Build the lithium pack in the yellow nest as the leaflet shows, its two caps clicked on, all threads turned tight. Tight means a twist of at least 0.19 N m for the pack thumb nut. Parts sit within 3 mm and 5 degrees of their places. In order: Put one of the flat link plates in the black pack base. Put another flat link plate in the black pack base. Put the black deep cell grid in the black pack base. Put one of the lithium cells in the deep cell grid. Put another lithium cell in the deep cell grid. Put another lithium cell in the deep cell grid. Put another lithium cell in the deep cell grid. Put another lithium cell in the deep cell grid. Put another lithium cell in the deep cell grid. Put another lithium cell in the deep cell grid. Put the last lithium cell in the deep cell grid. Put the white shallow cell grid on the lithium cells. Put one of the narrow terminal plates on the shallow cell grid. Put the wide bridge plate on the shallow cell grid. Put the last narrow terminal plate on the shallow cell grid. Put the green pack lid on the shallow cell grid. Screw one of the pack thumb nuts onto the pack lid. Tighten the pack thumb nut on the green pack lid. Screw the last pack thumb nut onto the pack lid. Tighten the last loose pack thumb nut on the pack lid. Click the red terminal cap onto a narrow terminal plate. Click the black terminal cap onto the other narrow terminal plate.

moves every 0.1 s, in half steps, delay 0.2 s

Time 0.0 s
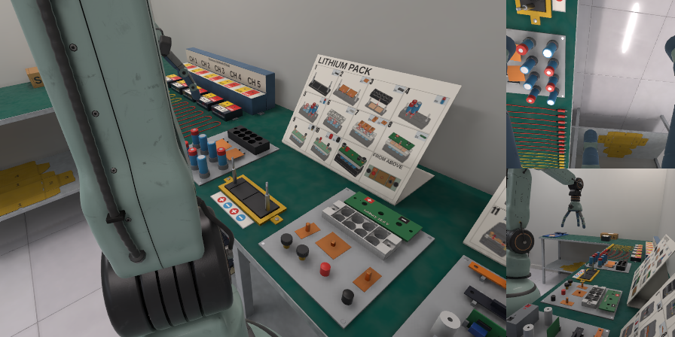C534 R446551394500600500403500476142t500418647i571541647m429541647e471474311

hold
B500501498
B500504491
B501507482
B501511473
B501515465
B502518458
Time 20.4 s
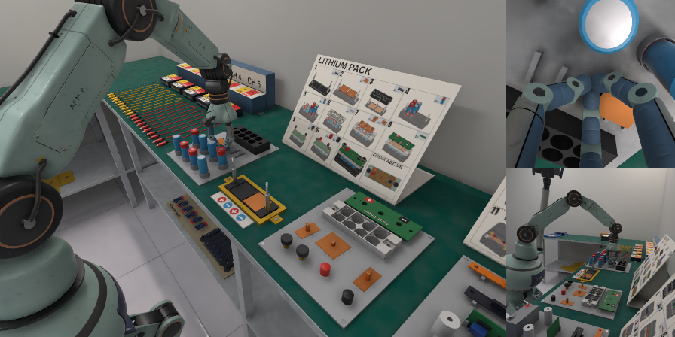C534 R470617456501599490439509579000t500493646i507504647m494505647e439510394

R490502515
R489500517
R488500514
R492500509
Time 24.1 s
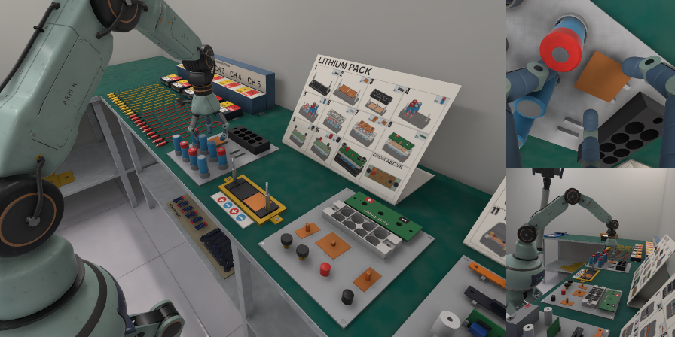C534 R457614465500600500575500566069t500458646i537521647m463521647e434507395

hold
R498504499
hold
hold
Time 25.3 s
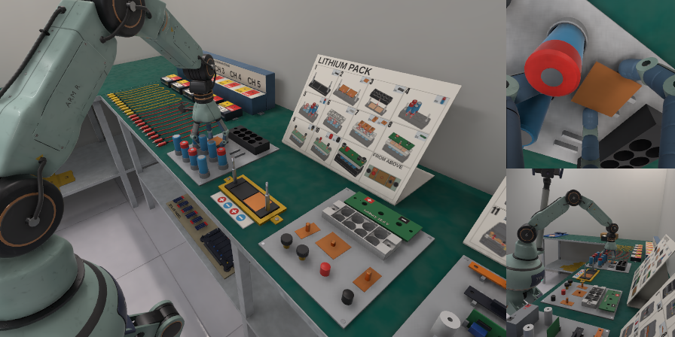C534 R457617465501600501575499566058t500466646i534519647m467519647e434508396

Rm504498499
hold
R498500499
R498486499
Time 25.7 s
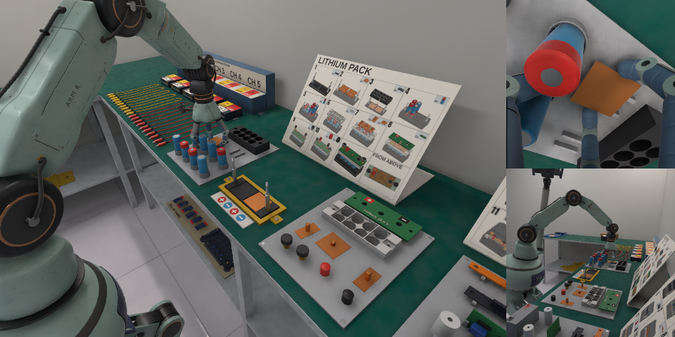C534 R457618465501600501575499566056t500468645i533519646m467518646e434508396

R498468499
R500444500
R500426500
R501418498
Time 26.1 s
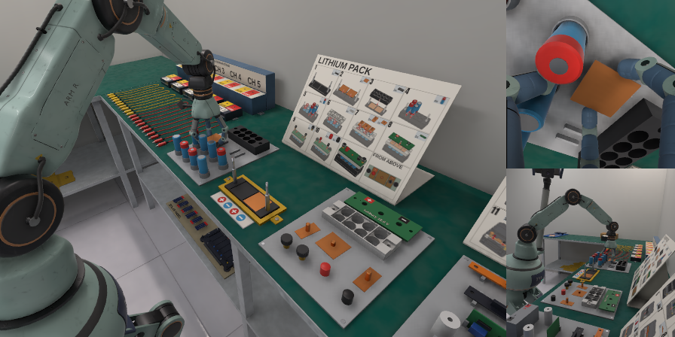C534 R457611465501600500575499566056t500468645i533518646m467517646e433505393

R504416491500498500500
R513438473499488502500
R521464457499478502500
R527486448500470500500
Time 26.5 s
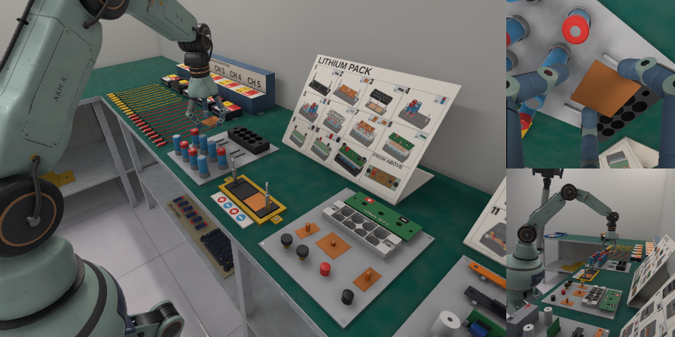C534 R458595463500600500573499568056t500468645i533518646m467517646e432498387

R525496447498466499500
R525500447498464499500
R525500447500464500500
R526500445500464500500
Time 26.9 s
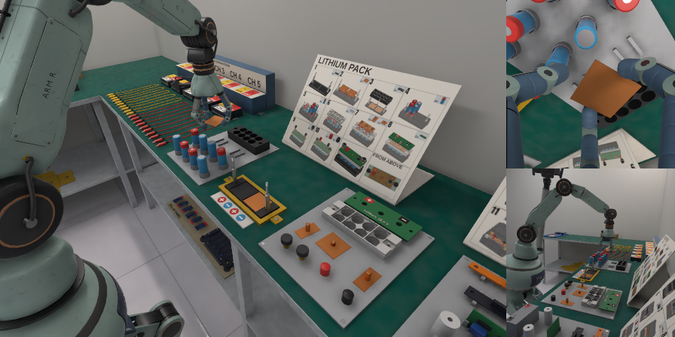C534 R464593451500600500554500584056t500468645i533518646m467517646e432493379

R526498445500464500500
R526498445498464499500
R525500447497464501500
R527500448499464502500
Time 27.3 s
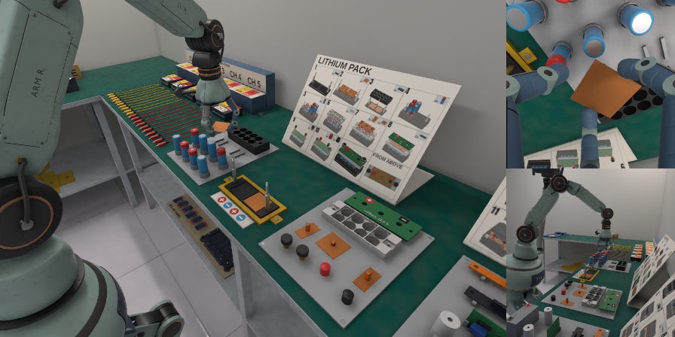C534 R470593438501600500526499597056t500468645i533518646m467517646e433489372

R527500448500464500500
R526500445498464499500
R523500446498464499500
R525498447500464500500
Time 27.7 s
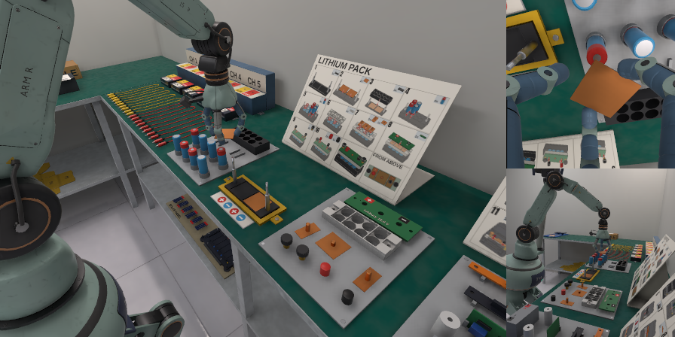C534 R475593428500600500503500600056t500468645i533518646m467517646e433486366

R525498447500464500500
R526500445498462499500
R525500447498464499500
R527500448500464500500
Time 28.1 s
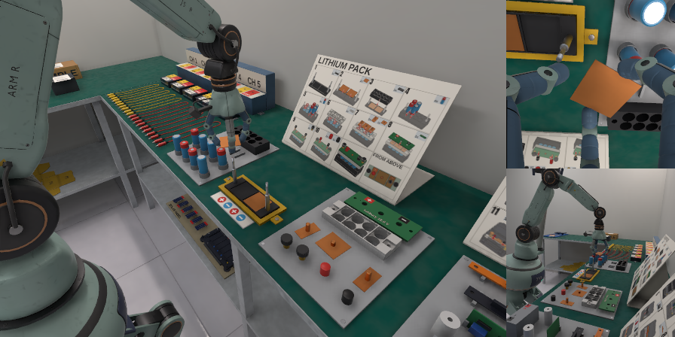C534 R480593416500600500475500597056t500468645i533518646m467517646e433484360

R525500447500464500500
R525500447498464499500
R525504447498466499500
R521526457500476500500
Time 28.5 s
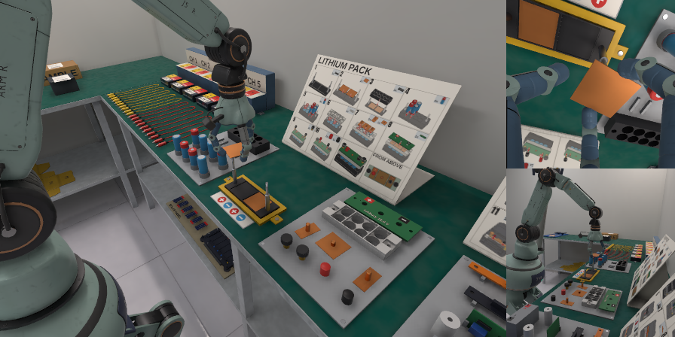C534 R486593405500600501450500587056t500468645i533518646m467517646e432482356

R514550471500488500500
R507564486
R503568495498498499500
R500558500
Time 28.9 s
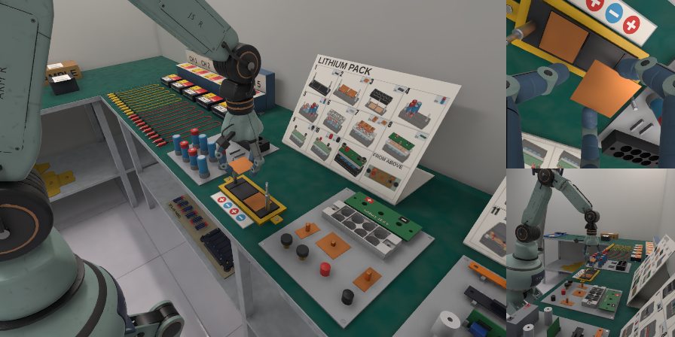C534 R490602398500600501440500580055t500468645i533518646m467517646e436484357

R500540500500500500500
R498518499
R498506499
hold
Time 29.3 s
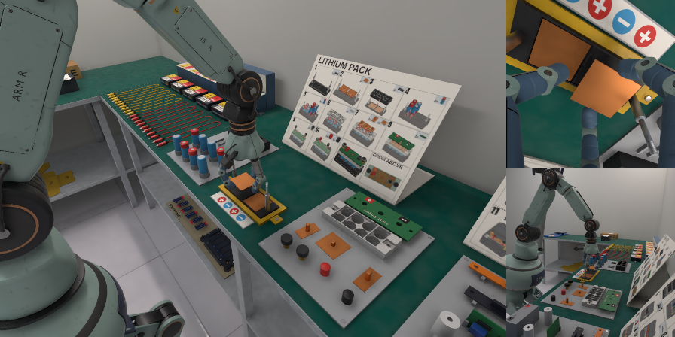C534 R490611398500600500440500580055t500468645i533518646m467517646e441487360

hold
R502510501
R502520501
R500522500
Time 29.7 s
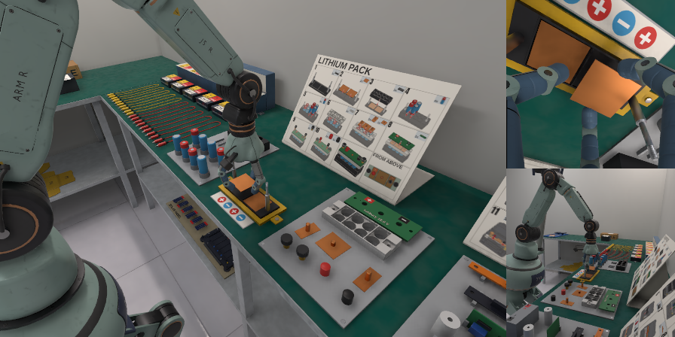C534 R490612398500600500440500580055t500468645i533518646m467517646e441487360

R500516500
hold
R500502500
hold
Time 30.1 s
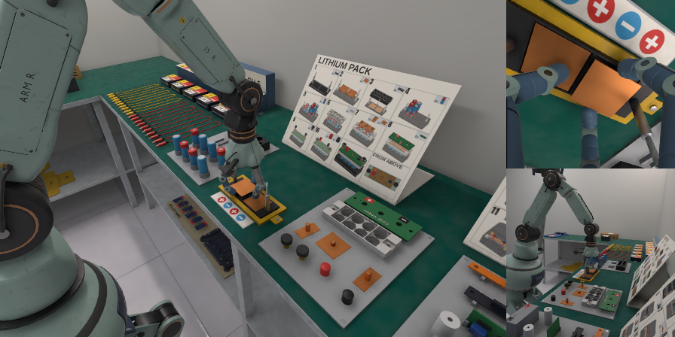C534 R490616398500600500440500580055t500468645i533518646m467517646e443489362

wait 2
Rt500497501i498500500m502500500
Rt500494501i500501500m499502500
Rt500493501i501502500m498503500
hold
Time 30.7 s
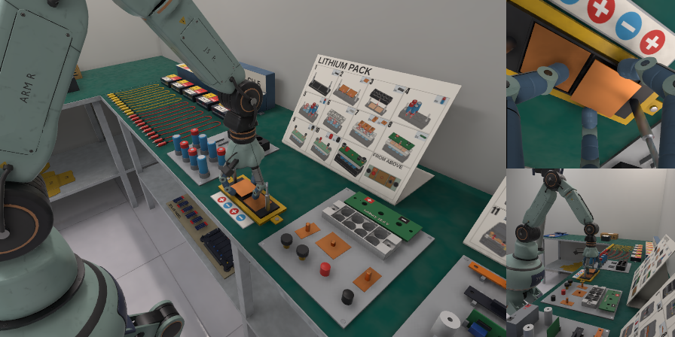C534 R490616398500600500440500580057t500466646i534518646m467517647e443489362

hold
Rt500499500
hold
hold
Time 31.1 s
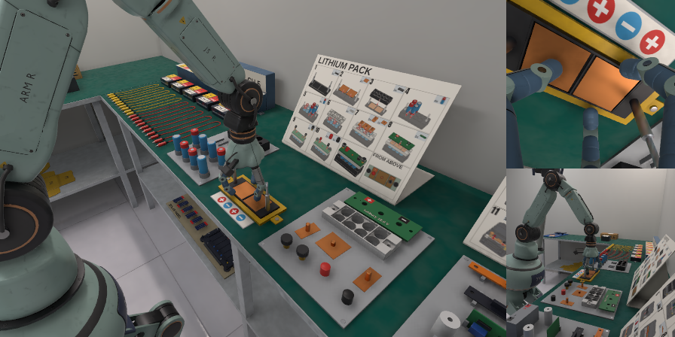C534 R490616398500600500440500580064t500461647i534520646m465520646e443489362

R500478500
R500452500
R500424500
R499408504500502500500
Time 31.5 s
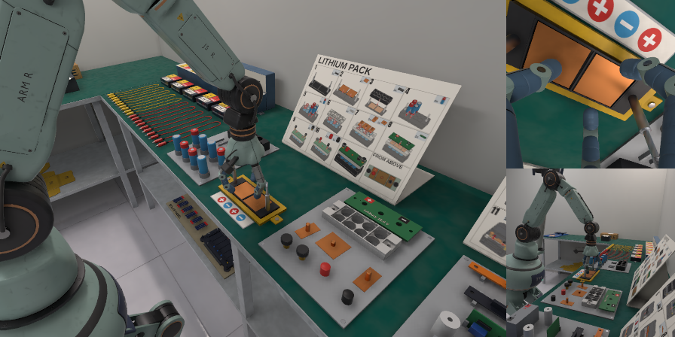C534 R490611398500600500440500580064t500460647i535520646m465520646e441487360

R499414531500514500500
R497438563500530500500t500494500i505503500m495503500
R497470589499546502500t500492500i507504500m493504500
R495492602500558500500t500493500
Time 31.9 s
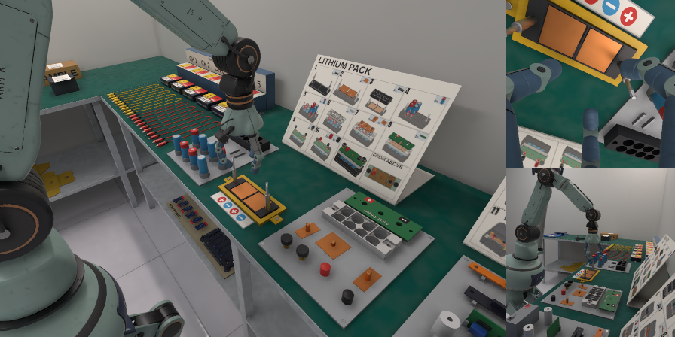C534 R489593404501600500449500586066t500459647i535521646m464521646e434483357

R495502609500564500500
R495504607502564501500
R495510609503564499500
R494516608501564498500
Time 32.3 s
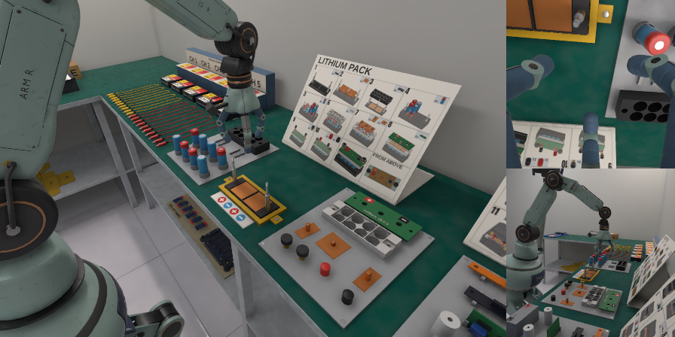C534 R488592427500600499492501600079t500452647i541524646m459524646e439490368

R495520607500564500500
R496524605503562499500
R495526602503564499500
R496530598503566499500
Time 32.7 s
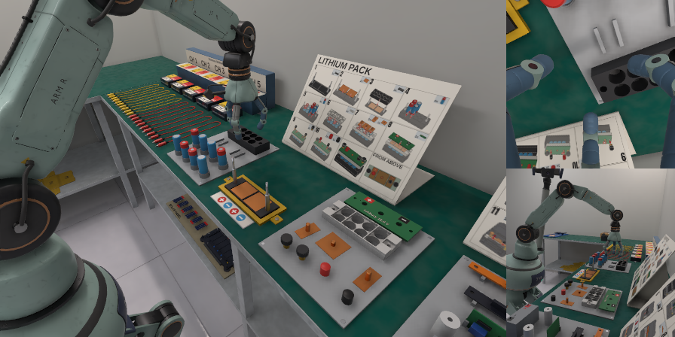C534 R487597453500600499544500590080t500452647i541524646m459524646e443501383

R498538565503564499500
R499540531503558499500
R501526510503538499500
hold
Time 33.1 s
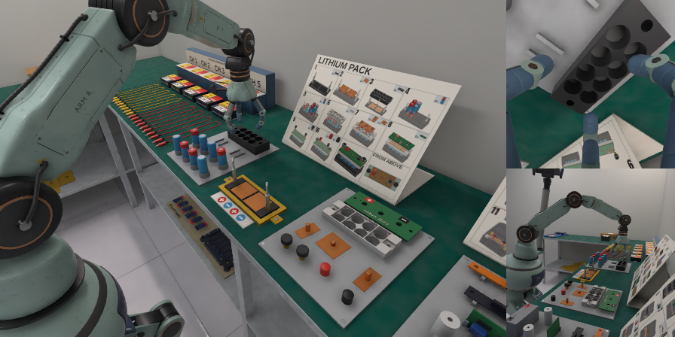C534 R486604465500600500576500564080t500452647i541524646m459524646e445513394

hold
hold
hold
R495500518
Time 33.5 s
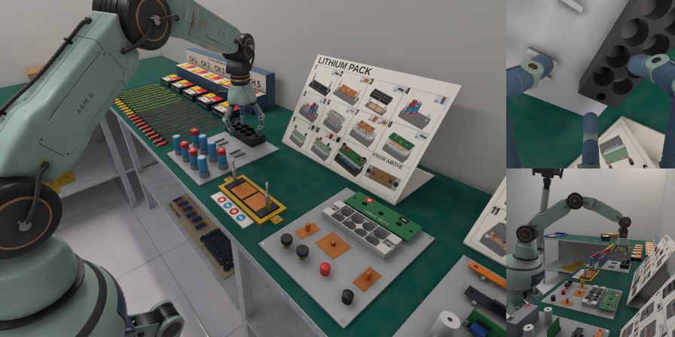C534 R486605465500600500580500560080t500452647i541524646m459524646e445514394

R490500537
R487500542498498499500
R489500538
R496502521
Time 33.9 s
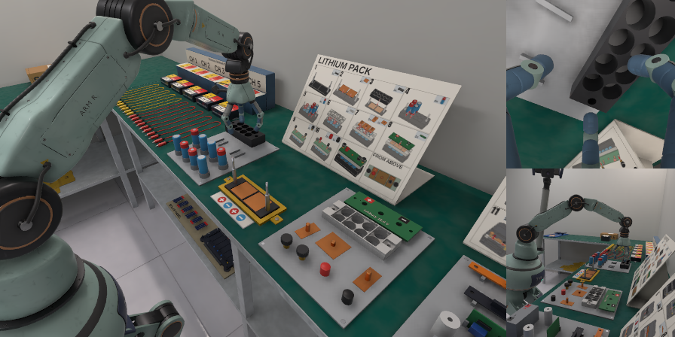C534 R484605472501600500580500561080t500452647i541524646m459524646e445518398

hold
R499500502
hold
R499500502
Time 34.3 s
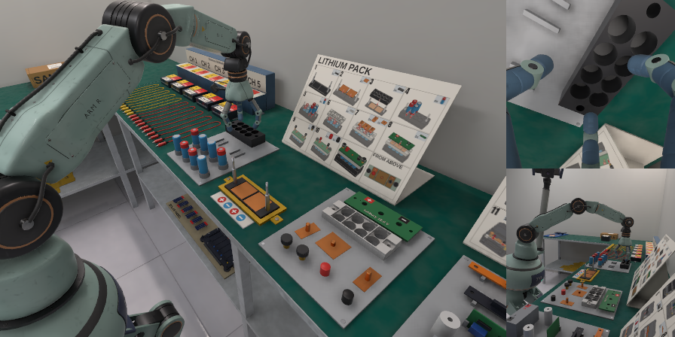C534 R484605474501600500579500561080t500452647i541524646m459524646e444521400

R498508511
R494516520
R496524517
R498528506
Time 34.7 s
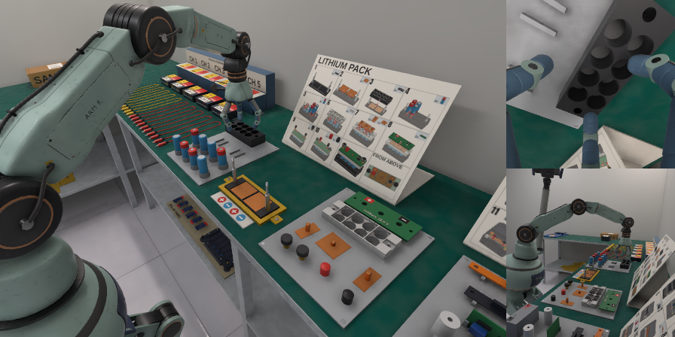C534 R483607476501600500579500561080t500452647i541524646m459524646e444523401

R500528500502500501500
R500526500
R500518500
hold
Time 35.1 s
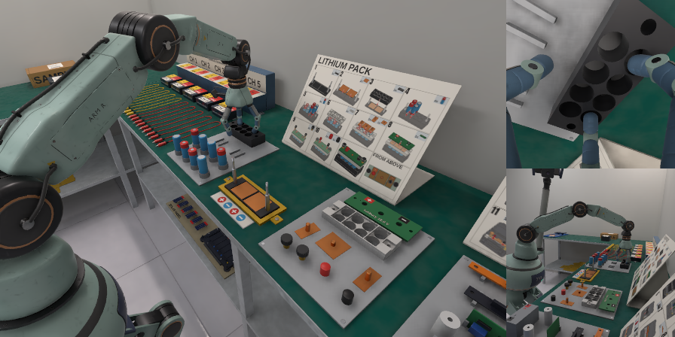C534 R483613477500600500579500561080t500452647i541524646m459524646e445526403

hold
Rt500505500i496497500m504497500
hold
Rt500505500i496498500m504498500
Rt500505500i496498500m504498500
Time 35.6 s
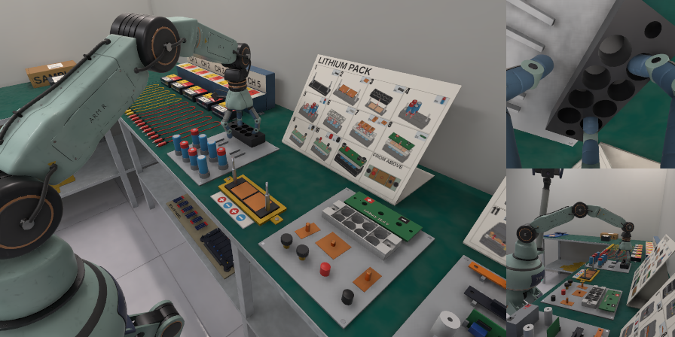C534 R483614477500600500579500561075t500455647i540523646m460523646e445526403

Rt500505500i496498500m504498500
Rt500505500i496498500m501500500
Rt500505500i500501500m500501500
Rt500505500
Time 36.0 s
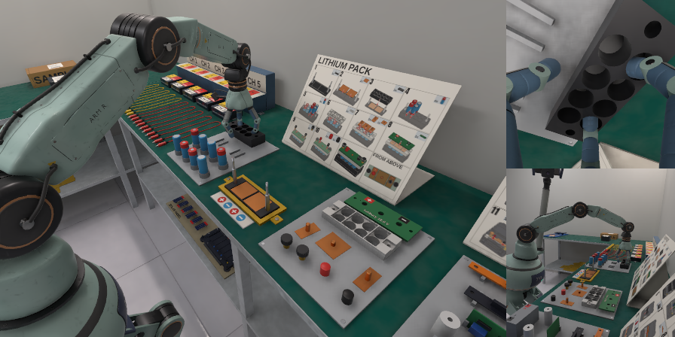C534 R483613477500600500579500561067t500461647i537521646m463521647e445526403

Rt500505500
Rt500505500
Rt500505500
Rt500505500
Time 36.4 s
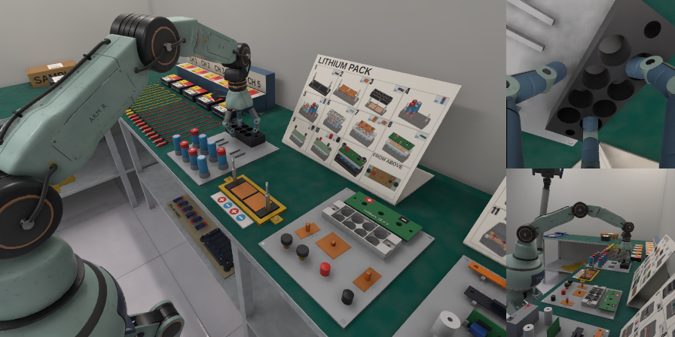C534 R483613477500600500579500561064t500467647i537521647m462522647e445526403

Rt500505500
Rt500505500
Rt500505500
Rt500505500
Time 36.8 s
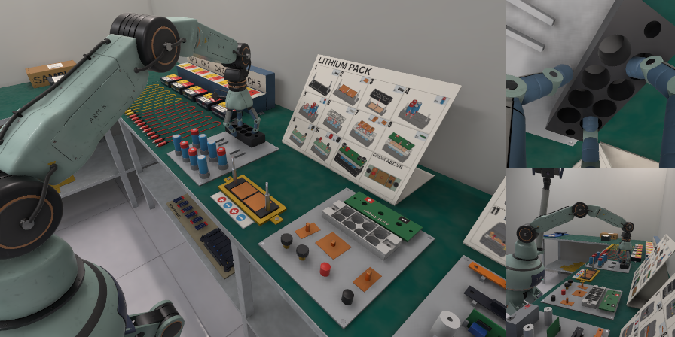C534 R483613477500600500579500561059t500474647i537521647m462522647e445526403

Rt500502499i496497499m504497499
Rt500506497i489493498m511493498
Rt500510495i483490496m517490496
Rt500512495i482490495m518490495
hold
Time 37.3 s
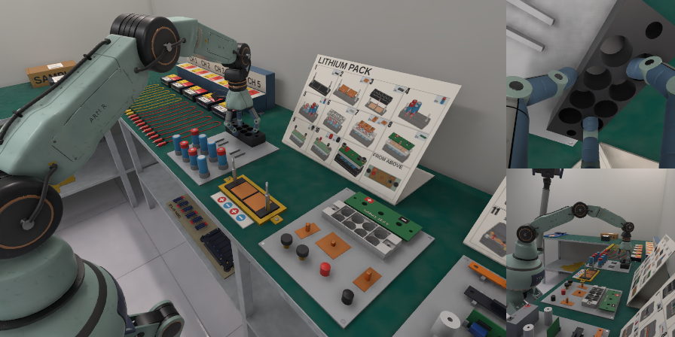C534 R483614477500600500579500561053t500478646i535520646m464520646e445526403

hold
R501478498
R502456494
R501438472
R502434446
R506446422
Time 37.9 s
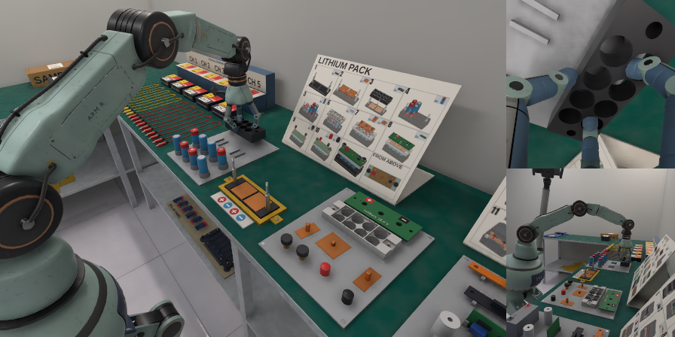C534 R483606475500600500579500561053t500478646i535520646m464520646e444521400

R507462406
R508472400
R507472402
R506472399
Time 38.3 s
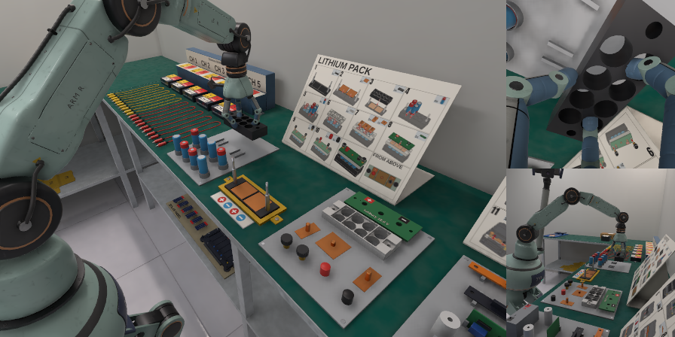C534 R485596453500600501579499561053t500478646i535520646m464520646e442503386

R506474399
R507476402
R507478402i483492495m517492495
R508484405
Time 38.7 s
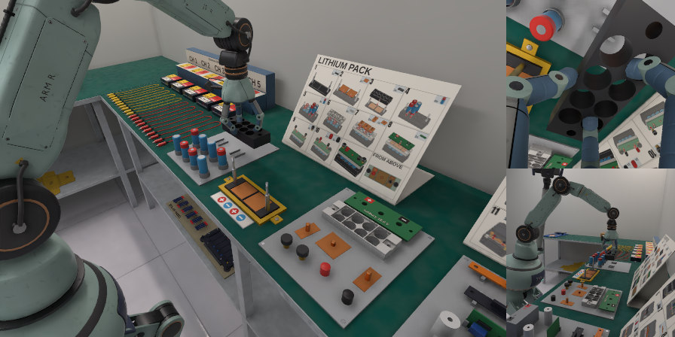C534 R486591434500600501579499561053t500478646i535520646m464520646e439491371

R507490413
R505494415
R505496415
R505496415
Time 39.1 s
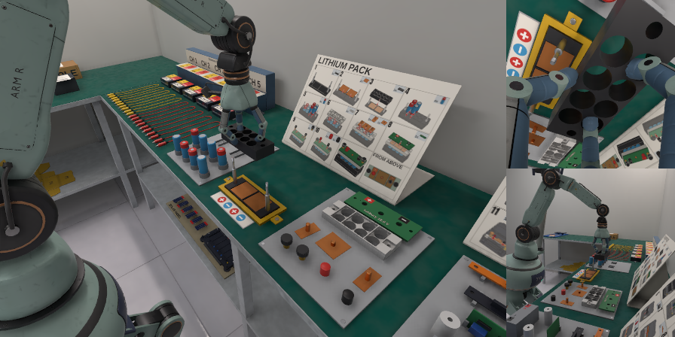C534 R487589414500600501579499561053t500478646i535520646m464520646e434484359

R506498418
R505500434
R504500450497502501500
R503498473
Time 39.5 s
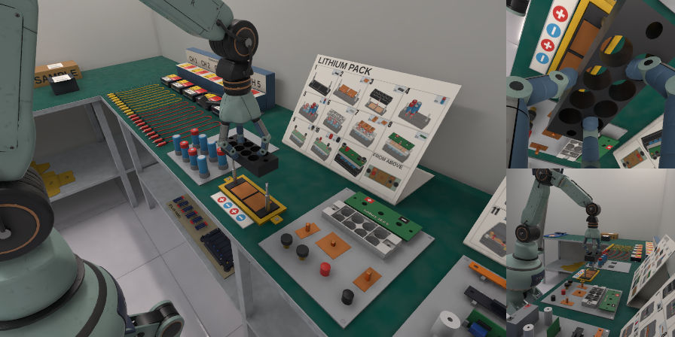C534 R489589397500600501579499561053t500478646i535520646m464520646e430480352

hold
hold
R499500502
R499502502
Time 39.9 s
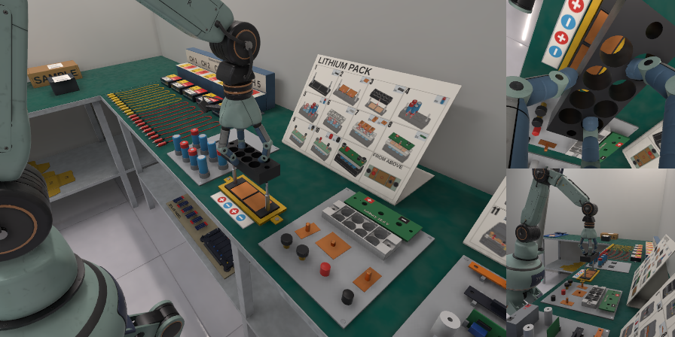C534 R489588394500600500580500560053t500478646i535520646m464520646e429480351

R498512499501500498500
R498522499
R498530499t500510496i482492496m518493496
R499536502
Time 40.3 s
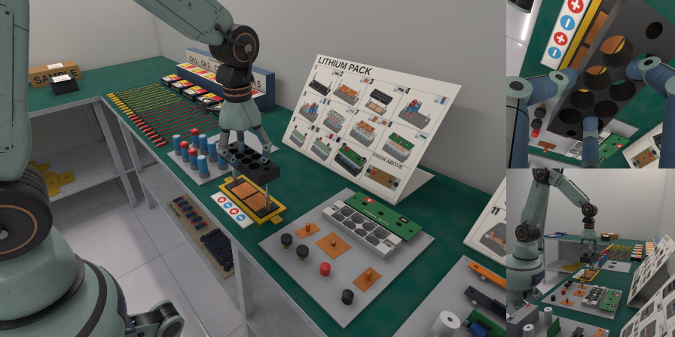C534 R489591393501600500580499560053t500478646i535520646m464520646e430480351

R500534500
R500530500
R498516499
hold
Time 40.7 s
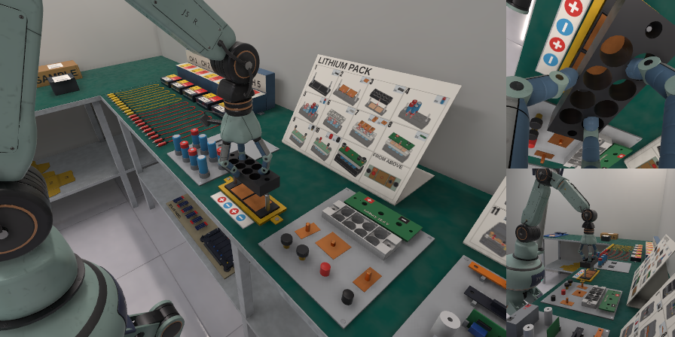C534 R489599394501600500580499560053t500478646i535520646m465521646e433482354

R500498500
Ri481493495m518491495
R500500500503500499500
R500504500
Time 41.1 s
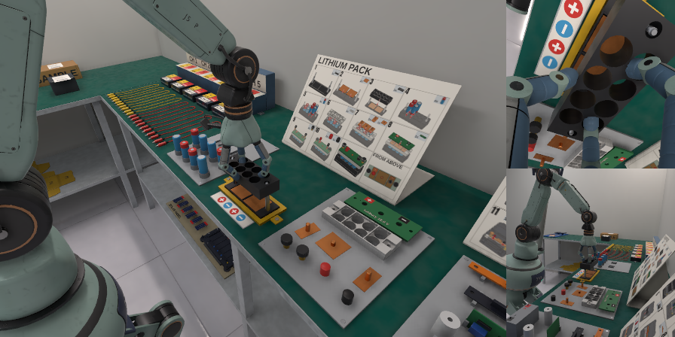C534 R489599394501600500580499560053t500478646i535521646m465521646e434482354

R499508497501502498500
R499510497
R500508500
hold
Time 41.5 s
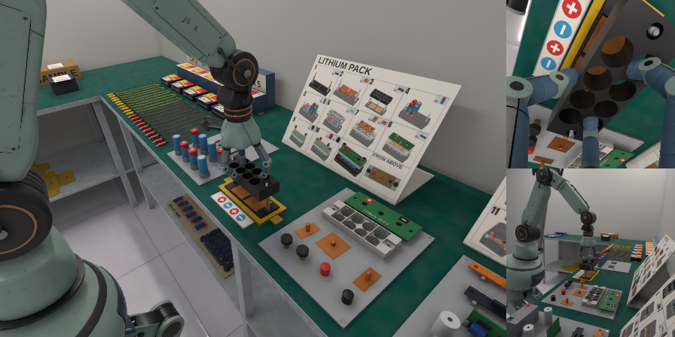C534 R489601393501600501580498559053t500478646i535521646m464521646e434482354

R500500500
hold
hold
R500514500
